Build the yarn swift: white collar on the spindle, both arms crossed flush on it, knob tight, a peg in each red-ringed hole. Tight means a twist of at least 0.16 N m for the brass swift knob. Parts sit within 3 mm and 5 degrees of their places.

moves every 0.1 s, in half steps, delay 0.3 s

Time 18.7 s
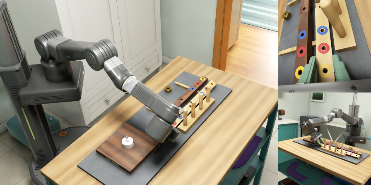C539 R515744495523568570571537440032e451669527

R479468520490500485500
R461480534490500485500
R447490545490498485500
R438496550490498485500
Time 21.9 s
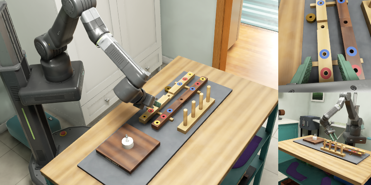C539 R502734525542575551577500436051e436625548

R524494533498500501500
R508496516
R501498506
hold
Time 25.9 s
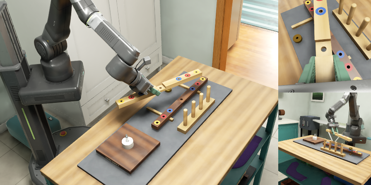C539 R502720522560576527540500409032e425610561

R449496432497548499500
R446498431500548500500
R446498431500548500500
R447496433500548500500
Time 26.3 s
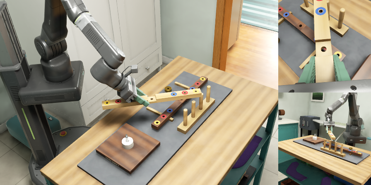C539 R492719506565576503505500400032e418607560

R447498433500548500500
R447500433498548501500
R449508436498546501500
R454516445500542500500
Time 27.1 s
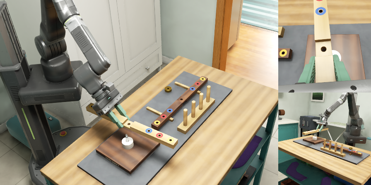C539 R470721477552576461439501421032e414607558

hold
hold
hold
R501504502
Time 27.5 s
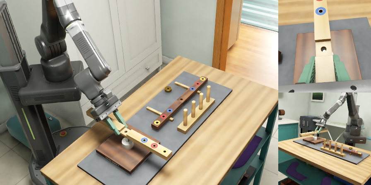C539 R468726475549576457435500424032e416609555

R501512502
R499518503
R498518501
R501512502
R504504503
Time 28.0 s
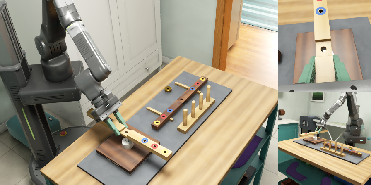C539 R468727475550576457435500424032e416609554

R497500504
R492500502
R495500498
R501500497
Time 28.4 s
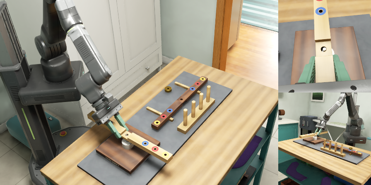C539 R468731475550576457435500424032e417611552

R502500504
R500500509
R499500507
R499500503
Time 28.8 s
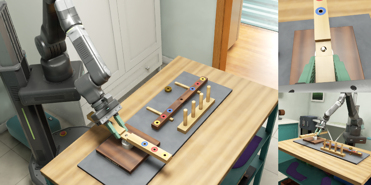C539 R468731474550576458435500424032e417611552

hold
hold
hold
R499510503
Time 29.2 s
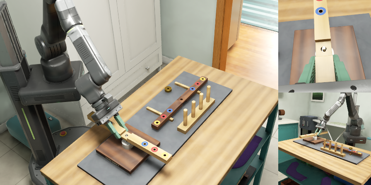C539 R468731475550576457435500424032e417611552

R499520503
R499522503
R499516503
hold
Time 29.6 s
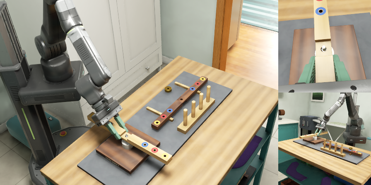C539 R468733475550576457435500424032e418612551

hold
R499498503
hold
R499498503500500500518
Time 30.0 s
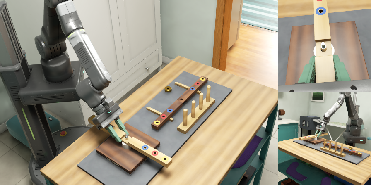C539 R468736475549576457435500424032e419614549

hold
hold
hold
hold
hold
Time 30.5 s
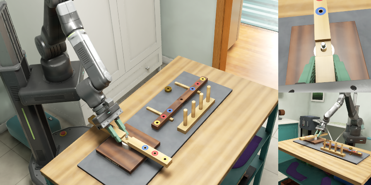C539 R468736475549576457435500424042e419614549

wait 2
R498478501
R503458505500498500503
R521440519499486498500
R541436535499470498500
R557452549500458500500
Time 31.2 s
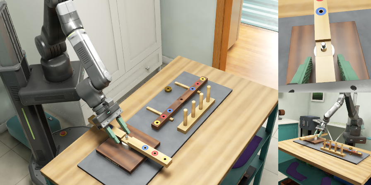C539 R468735475549576457435500424050e418613550

R567476560500450500500
R572490562499446498500
R571492564499446498500
R570492565501446497500
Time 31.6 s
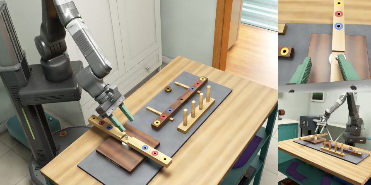C539 R475723481557576467450500413053e416608557

R569494564501446497500
R567500564500446500500
R567502564500446500500
R565506565501446497500
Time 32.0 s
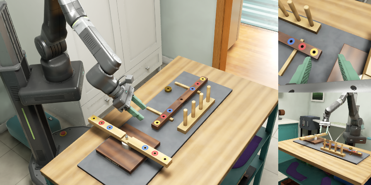C539 R491721495565575491487500401053e419609557

R563510562501446497500
R563518562502446499500
R562524563502446499500
R558530560499448498500
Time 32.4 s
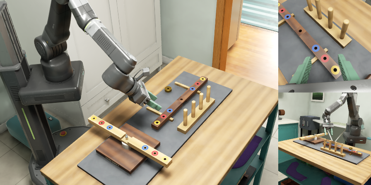C539 R505722508564575518527500404053e428615555

R553534554499454498500
R540530542502464499500
R526522529502476499500
R510510515500488500500
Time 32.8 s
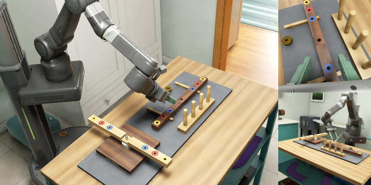C539 R519727521552574541562500422053e440624552

hold
hold
R498498501
R499500503
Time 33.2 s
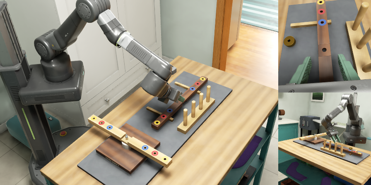C539 R525733527543574551576500436053e448632552

R503516505
R504534507
R504548507
R501548506499500498500
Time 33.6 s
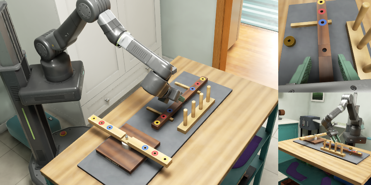C539 R525733527543574551576500435053e448632552

R500542504
R499530503
R499516503
hold
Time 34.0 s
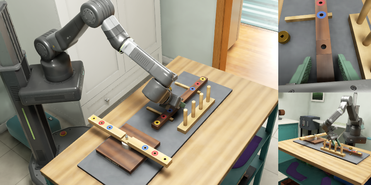C539 R526743529543574551576500436053e451637550

hold
R498496501500500500460
R498498501500500500460
R498498501500500500460
R498498501500500500460
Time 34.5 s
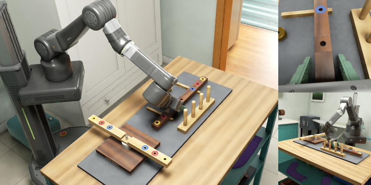C539 R526747529543574551576500436053e453639549

R498498501500500500469
hold
hold
hold
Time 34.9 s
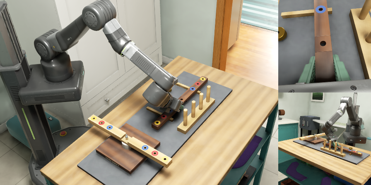C539 R527747529543574551576500436032e453639549

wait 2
R497474504
R496450502
R492420497
R484406486
R464412465
R441436443
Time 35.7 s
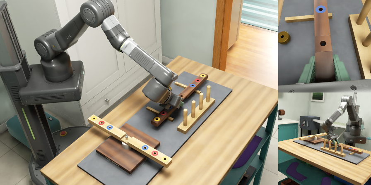C539 R526740529543574551576500436032e451636550

R428466429
R422486423
R421496421
R420498420
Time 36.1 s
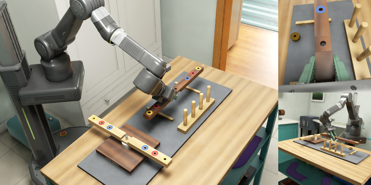C539 R517724519543574551576500435032e443628550

R420498420
R418498421500502500500
R420498420
R421498421
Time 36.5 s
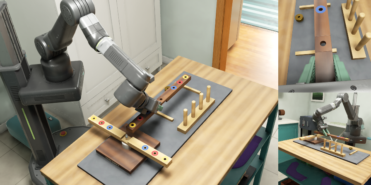C539 R501724502543574551576500436032e435629541

R421498421
R419500422
R422500423
R430506430
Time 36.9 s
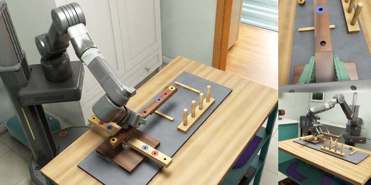C539 R484724484544574551576500435032e427633531

R454518454
R478528480
R494522497
hold
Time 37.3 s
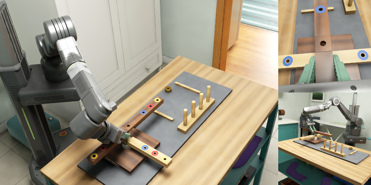C539 R469725468544574551576500435032e420640521

hold
hold
R499502503501500493500
R501506502501500488500
R499512503502500490500
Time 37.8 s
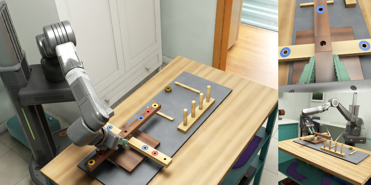C539 R467729467544574551576500435032e419644519

R499514503
R501514502501500497500
R501510502499500498500
R500506504
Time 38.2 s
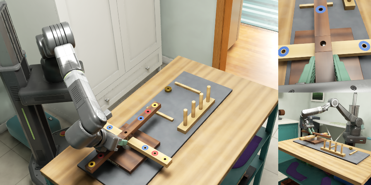C539 R467730467548571552576496435032e418645517

R498502505
R498502501
R498502496
R500502496
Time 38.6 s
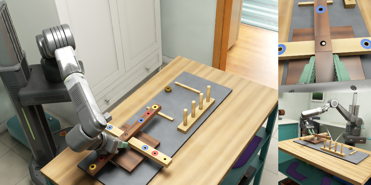C539 R468733467548571551576495435032e418646517

R500502500
R499500507
R499500512
R498502510
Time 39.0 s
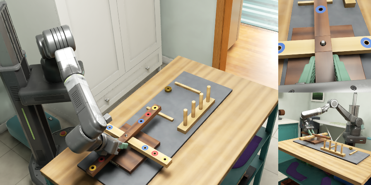C539 R468734466548571551576495435032e418647516

hold
R498502505
R499504503
hold
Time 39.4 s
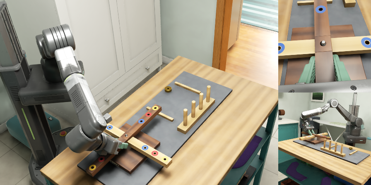C539 R467734467549571551575495434032e418646517

R499500503
hold
hold
R499500503500500504500
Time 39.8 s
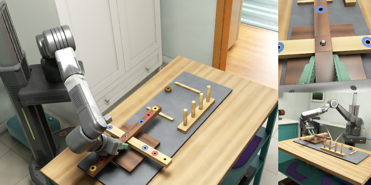C539 R468735467549571551576495435032e418647516

R499502503500500509500
R499504503500500509500
R499506503498500505500
R499504503499500503500
hold
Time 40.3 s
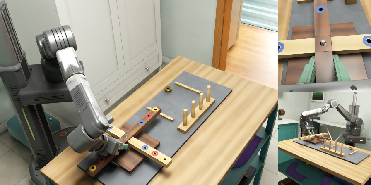C539 R467736467545573551576498435032e419647517

hold
R499500503500500500519
hold
hold
hold
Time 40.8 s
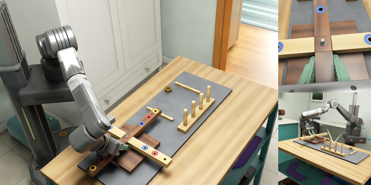C539 R467736467544574551576500435032e420647517

hold
hold
hold
hold
